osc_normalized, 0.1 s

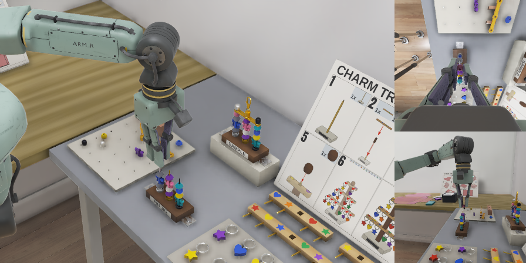R 623 -54 121, 0 0 -100, 96 -27 0, 12. Base. Camera -168 -657 935, 67 43 -61, 56 -83 2

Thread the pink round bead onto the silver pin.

[-0.001, 0.006, -0.012, 0.000, 0.000, 0.000, 0.86, 0.000, 0.000, 0.000]
